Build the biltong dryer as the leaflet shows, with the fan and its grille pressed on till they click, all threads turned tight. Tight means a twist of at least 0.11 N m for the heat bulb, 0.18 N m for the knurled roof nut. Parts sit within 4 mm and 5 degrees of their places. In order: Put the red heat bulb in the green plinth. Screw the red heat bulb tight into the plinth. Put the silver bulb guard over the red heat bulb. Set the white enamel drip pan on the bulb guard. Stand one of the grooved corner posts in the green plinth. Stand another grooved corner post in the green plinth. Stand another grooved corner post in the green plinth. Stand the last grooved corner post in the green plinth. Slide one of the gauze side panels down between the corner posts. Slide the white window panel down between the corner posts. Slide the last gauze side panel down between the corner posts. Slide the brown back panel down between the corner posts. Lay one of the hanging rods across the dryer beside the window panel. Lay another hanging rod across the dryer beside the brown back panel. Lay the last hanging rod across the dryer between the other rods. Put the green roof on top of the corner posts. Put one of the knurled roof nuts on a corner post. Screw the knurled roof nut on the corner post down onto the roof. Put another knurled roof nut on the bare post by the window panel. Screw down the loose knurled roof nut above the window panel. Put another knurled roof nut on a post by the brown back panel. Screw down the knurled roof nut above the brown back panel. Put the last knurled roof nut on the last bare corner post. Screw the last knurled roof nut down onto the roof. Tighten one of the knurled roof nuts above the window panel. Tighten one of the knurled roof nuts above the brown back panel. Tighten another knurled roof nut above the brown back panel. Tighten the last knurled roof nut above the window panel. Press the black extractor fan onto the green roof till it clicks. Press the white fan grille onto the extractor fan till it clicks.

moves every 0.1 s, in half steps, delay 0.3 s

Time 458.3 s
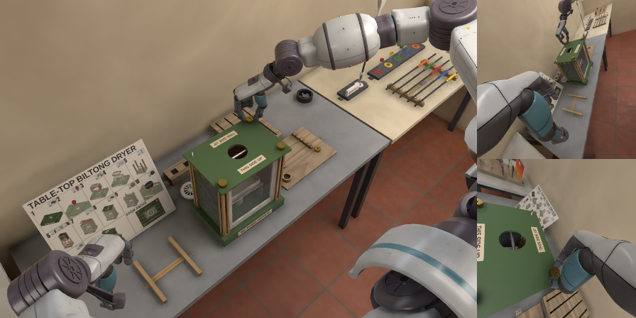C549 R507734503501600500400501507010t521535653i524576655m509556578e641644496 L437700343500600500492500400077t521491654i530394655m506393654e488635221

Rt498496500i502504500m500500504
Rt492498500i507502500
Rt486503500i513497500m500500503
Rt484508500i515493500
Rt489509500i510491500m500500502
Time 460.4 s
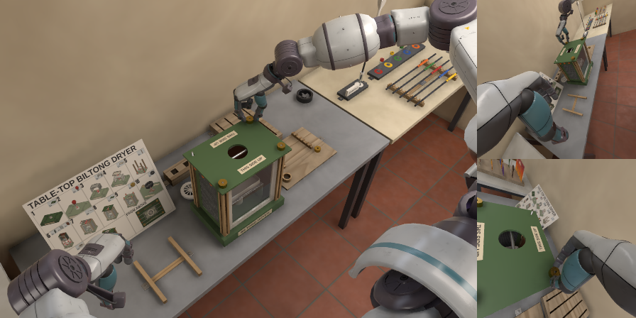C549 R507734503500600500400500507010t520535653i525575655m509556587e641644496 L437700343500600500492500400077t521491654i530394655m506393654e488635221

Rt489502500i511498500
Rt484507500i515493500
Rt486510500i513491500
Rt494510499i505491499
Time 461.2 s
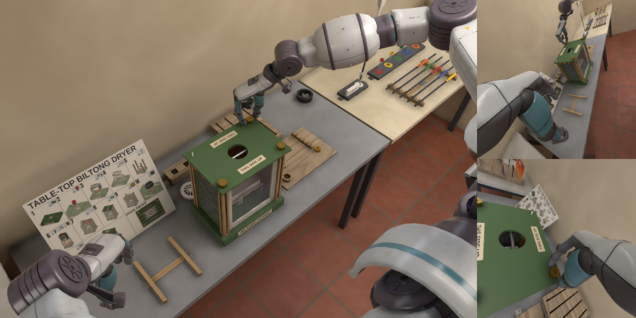C549 R507734503501600500400501507003t503540653i541572655m509556587e641644496 L437700343500600500492500400077t521491654i530394655m506393654e488635221

Rt509504500i495494498
Rt510504499i494494497
Rt511504499i494495497
Rt512505498i493494497
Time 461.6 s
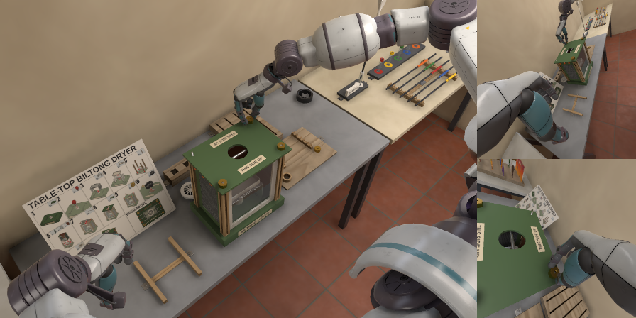C549 R507734503500600500400500507000t507543653i538569655m509556587e641644496 L437700343500600500492500400077t521491654i530394655m506393654e488635221

Rt512506498i493494497
Rt512508498i494493497
Rt511509498i496492497
Rt505499500i496501500
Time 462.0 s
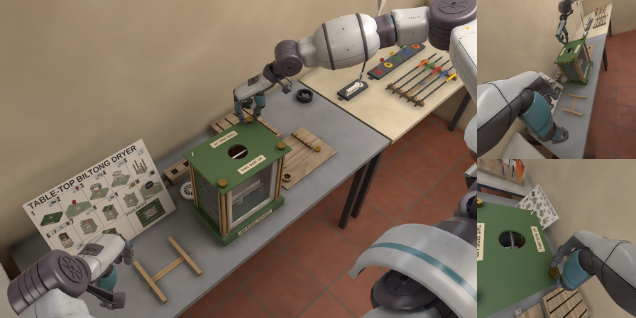C549 R507734503501600500400500507006t511538653i532573655m509556587e641644496 L437700343500600500492500400077t521491654i530394655m506393654e488635221

R501500498t502497500i498504500
Rt501496499i499505500
Rt498497499i503504499
Rt492500500i509500500
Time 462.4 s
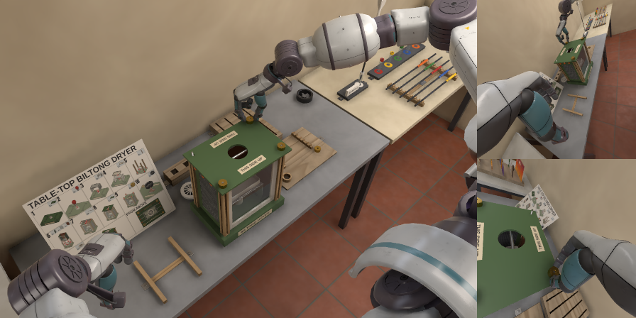C549 R507734503500600500400500507010t520535654i524576655m509556587e641644496 L437700343500600500492500400077t521491654i530394655m506393654e488635221

Rt485505500i514495500
Rt484509500i514491500
Rt491510500i509491500
Rt500510500i501491499
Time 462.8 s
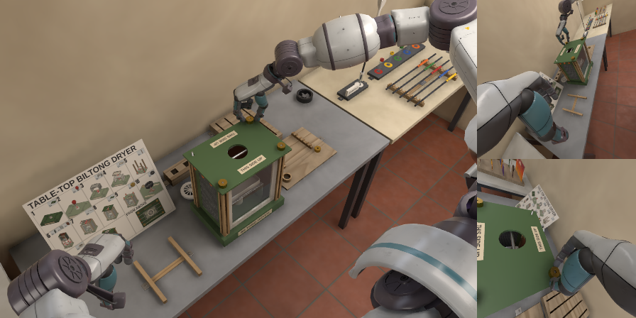C549 R507734503501600500400501507016t517532653i527580655m509556587e641644496 L437700343500600500492500400077t521491654i530394655m506393654e488635221

Rt507510499i495490498
Rt509509499i493490497
Rt509504500i495493498
Rt509504500i495494498
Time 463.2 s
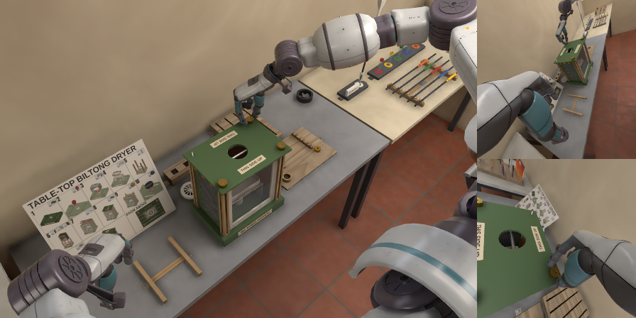C549 R507734503501600500400501507001t503542653i541570655m509556587e641644496 L437700343500600500492500400077t521491654i530394655m506393654e488635221

Rt510504499i495495497
Rt511504499i494495497
Rt511505498i493495497
Rt512506498i493494497
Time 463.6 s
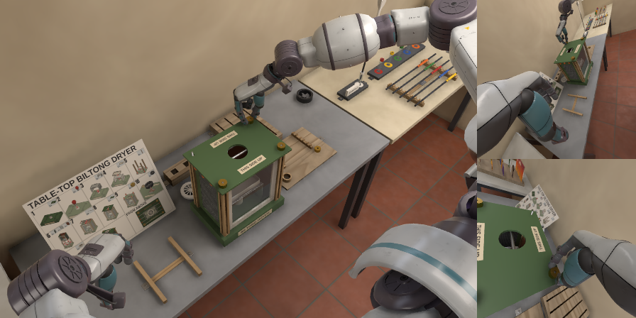C549 R507734503500600500400500507000t507543653i538569655m509556587e641644496 L437700343500600500492500400077t521491654i530394655m506393654e488635221

Rt512507498i493493497
Rt511508498i495492497
Rt509509497
Rt504498500i498502500
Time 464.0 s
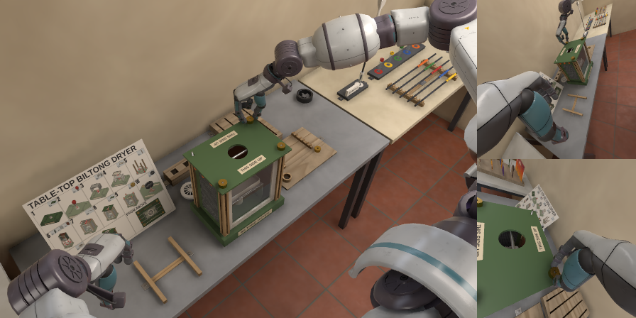C549 R507734503501600500400500507007t513538653i530574655m509556587e641644496 L437700343500600500492500400077t521491654i530394655m506393654e488635221

Rt502496500i499505500
Rt500496500i501505500
Rt494498500i506502500
Rt487503500i512498500
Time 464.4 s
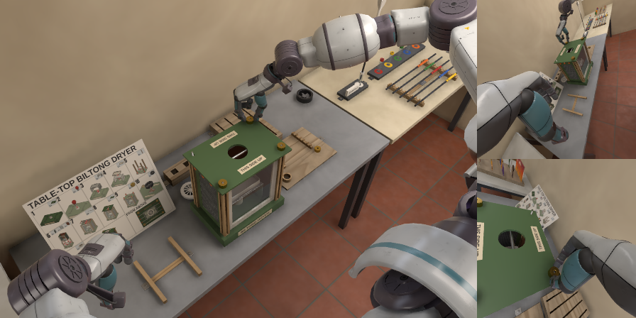C549 R507734503500600500400500507011t520535653i524575655m509556587e641644496 L437700343500600500492500400077t521491654i530394655m506393654e488635221

Rt484508500i515493500
Rt488510500i511491500
Rt496510499i504491499
Rt504510499i497490498
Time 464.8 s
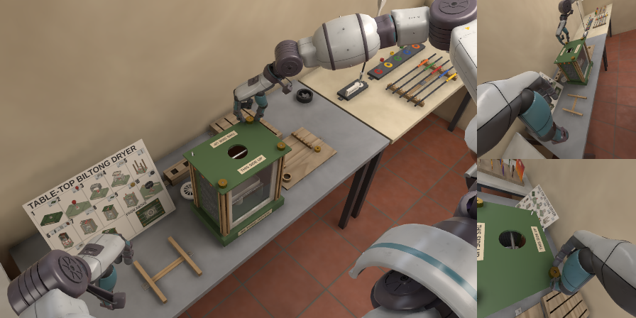C549 R507734503501600500400501507015t514532653i530579655m509556587e641644496 L437700343500600500492500400077t521491654i530394655m506393654e488635221

Rt509510499i494490497
Rt509505500i494493498
Rt509504500
Rt509504500i495494498
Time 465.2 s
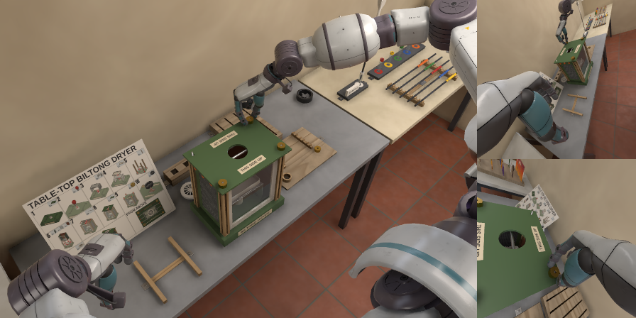C549 R507734503501600500400501507000t505544653i540569655m509556587e641644496 L437700343500600500492500400077t521491654i530394655m506393654e488635221

Rt510504499i494494497
Rt511504498i493494497
Rt512505498i493494497
Rt513506498i494493497
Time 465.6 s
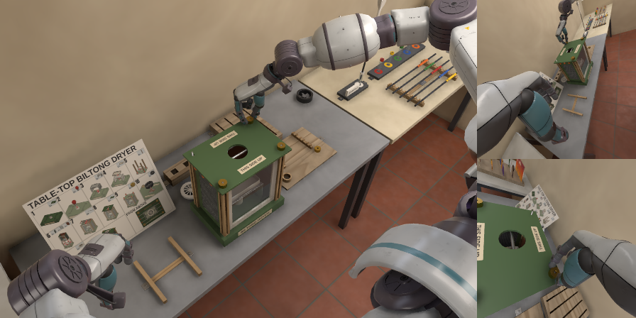C549 R507734503501600500400500507000t507542653i537570655m509556587e641644496 L437700343500600500492500400077t521491654i530394655m506393654e488635221

Rt512508498i495493497
Rt510509497
Rt504499500i497502500
Rt503496500i499504500
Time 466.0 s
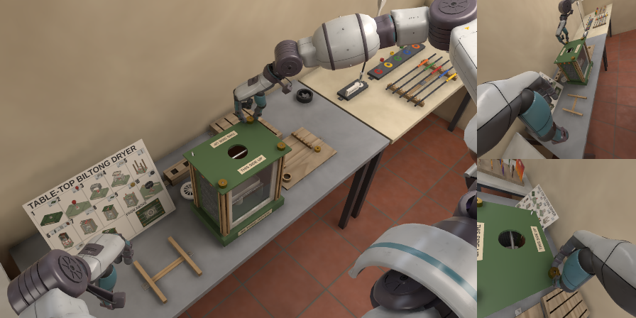C549 R507734503500600500400500507008t514537653i528574655m509556587e641644496 L437700343500600500492500400077t521491654i530394655m506393654e488635221

Rt502496500i500505500
Rt497497500i504503500
Rt490501500i510499500
Rt484506500i514494500
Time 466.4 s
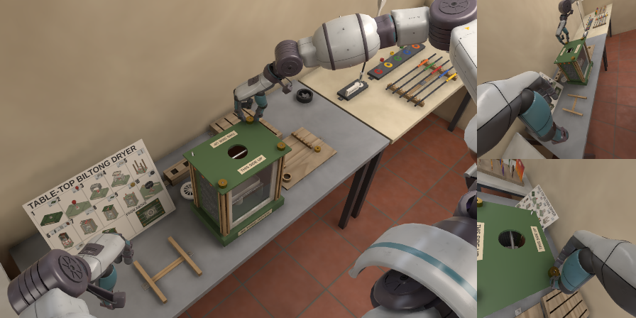C549 R507734503500600500400500507012t520534653i524577655m509556587e641644496 L437700343500600500492500400077t521491654i530394655m506393654e488635221

Rt485509500i513491500
Rt492510500i507492500
Rt501510500i499491499
Rt508511499i494490497
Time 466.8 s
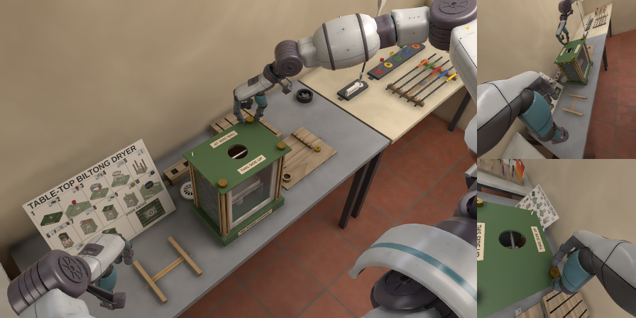C549 R507734503501600500400501507013t511533653i534578655m509556587e641644496 L437700343500600500492500400077t521491654i530394655m506393654e488635221

Rt509509499i494490497
Rt509504500i495493498
Rt509504500i495494498
Rt510503499i494494497
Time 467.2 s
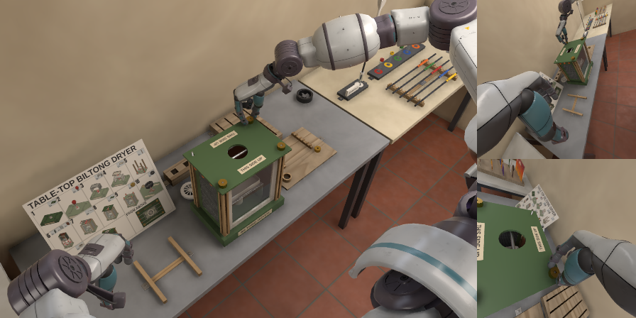C549 R507734503501600500400501507000t505544653i539569655m509556587e641644496 L437700343500600500492500400077t521491654i530394655m506393654e488635221

Rt511504499i494495497
Rt512505498i493494497
Rt513506498i494494497
Rt512507498i494493497
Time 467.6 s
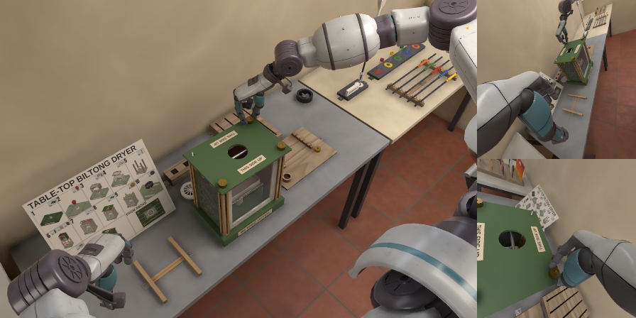C549 R507734503500600500400500507002t507541653i536571656m509556587e641644496 L437700343500600500492500400077t521491654i530394655m506393654e488635221

Rt511509497i496492497
Ri497492497
Rt504498500i498503500
R501500498t502495500i499506500
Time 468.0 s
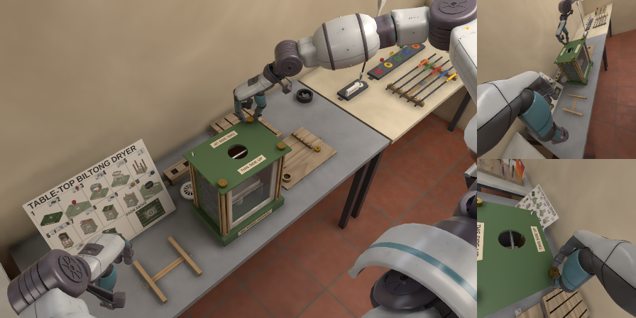C549 R507734503500600500400500507009t516536653i528574655m509556587e641644496 L437700343500600500492500400077t521491654i530394655m506393654e488635221

Rt500496500i502505500
Rt493499500i508502500
Rt486504500i513496500
Rt484509500i515492500
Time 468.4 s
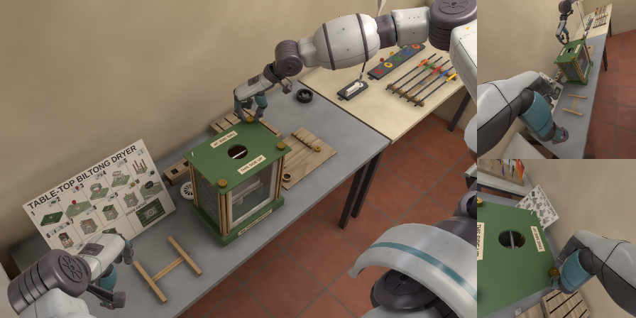C549 R507734503500600500400500507013t520533653i524578655m509556587e641644496 L437700343500600500492500400077t521491654i530394655m506393654e488635221

Rt489510500i510491500
Rt498510499i502491499
Rt506510499i496490498
Rt509510499i493490497
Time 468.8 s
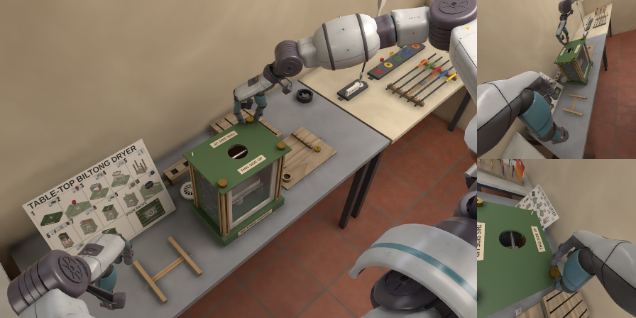C549 R507734503501600500400501507011t507535654i537576655m509556587e641644496 L437700343500600500492500400077t521491654i530394655m506393654e488635221

Rt509505500i495493498
Rt509504500i495494498
Rt510504500i495494498
Rt511504499i494494497
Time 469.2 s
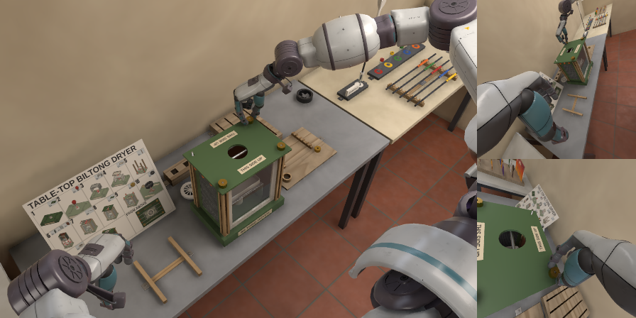C549 R507734503501600500400501507000t506544653i539569655m509556587e641644496 L437700343500600500492500400077t521491654i530394655m506393654e488635221

Rt511504499i493494497
Rt513505498i493494497
Rt512507498i493493497
Rt512508497i495492497
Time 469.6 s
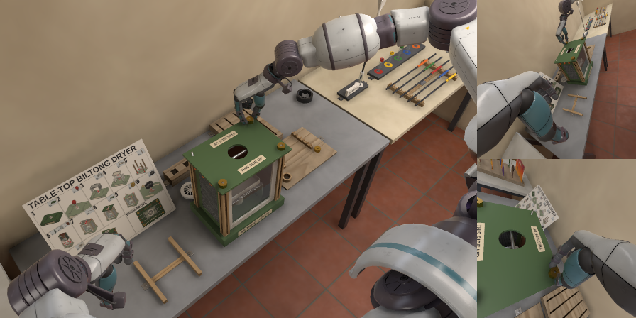C549 R507734503500600500400500507002t508541653i535571656m509556587e641644496 L437700343500600500492500400077t521491654i530394655m506393654e488635221

Ri497492497
Rt504499500i497502500
Rt503497500i499505500
Rt501496500i500505500
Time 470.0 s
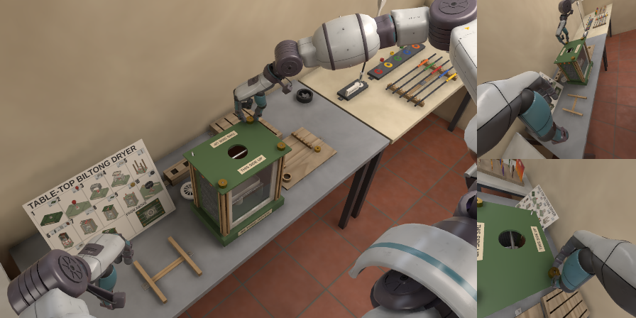C549 R507734503500600500400500507009t517536654i526575655m509556587e641644496 L437700343500600500492500400077t521491654i530394655m506393654e488635221

Rt496498500i505503500
Rt488502500i511499500
Rt484507500i515494500
Rt486509500i513491500
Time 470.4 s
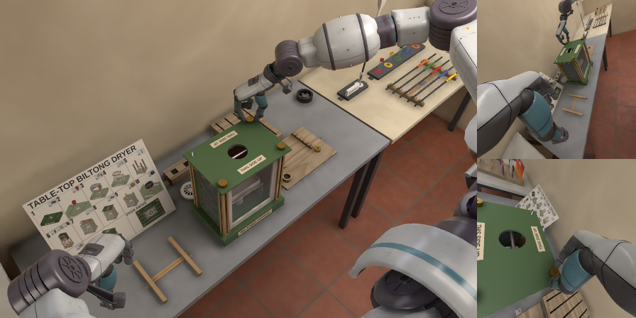C549 R507734503500600500400500507015t521532653i524579655m509556587e641644496 L437700343500600500492500400077t521491654i530394655m506393654e488635221

Rt494509499i505491499
Rt503510499i498491498
Rt509511499i494490497
Rt510506500i495492498
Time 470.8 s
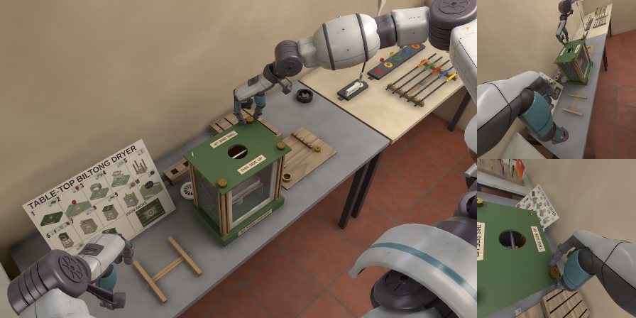C549 R507734503501600500400501507008t505537654i540574655m509556587e641644496 L437700343500600500492500400077t521491654i530394655m506393654e488635221

Ri495493498
Rt509504500i495494498
Rt510504499i494494497
Rt511504498i493495497
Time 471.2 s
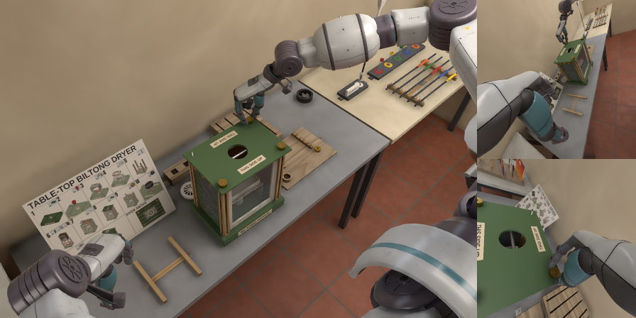C549 R507734503501600500400501507000t506544653i539569655m509556587e641644496 L437700343500600500492500400077t521491654i530394655m506393654e488635221

Rt512505498i493494497
Rt512506498i493494497
Rt512508498i494493497
Rt511509497
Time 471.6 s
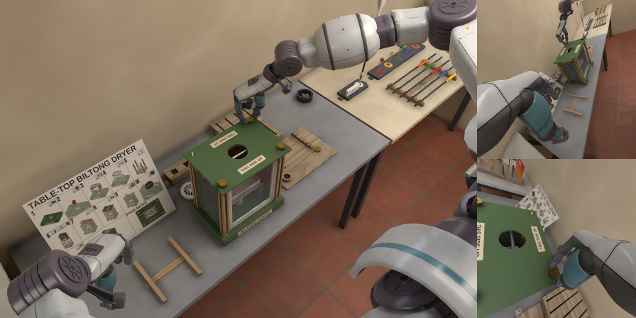C549 R507734503501600500400501507004t509540653i534572655m509556587e641644496 L437700343500600500492500400077t521491654i530394655m506393654e488635221

Rt506499500i497501500
Rt503497500i498504500
Rt502496500i499505500
Rt498497500i502504500
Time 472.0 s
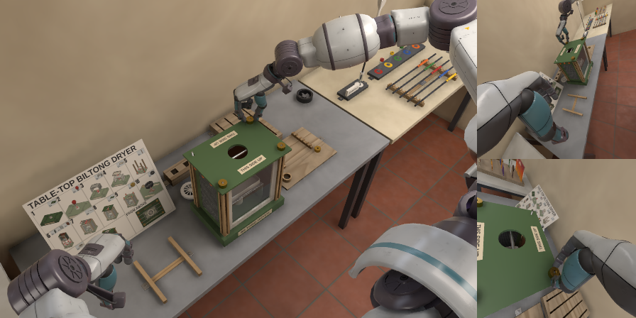C549 R507734503500600500400500507010t518536653i525575655m509556587e641645496 L437700343500600500492500400077t521491654i530394655m506393654e488635221

Rt491500500i509500500
Rt485505500i514495500
Rt485509500i515492500
Rt491510500i509491500
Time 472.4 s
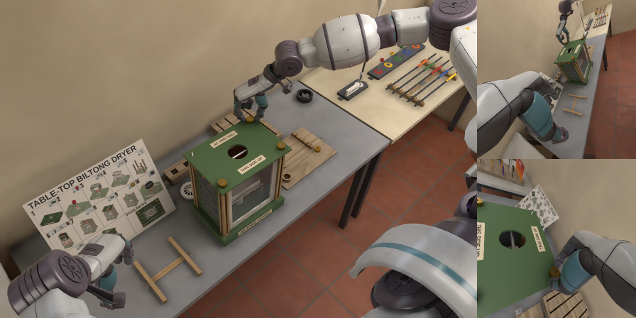C549 R507734503500600500400500507016t520532653i524580655m509556587e641644496 L437700343500600500492500400077t521491654i530394655m506393654e488635221

Rt500510499i501491499
Rt507511499i495490498
Rt509510499i493490497
Rt509505500i495493498
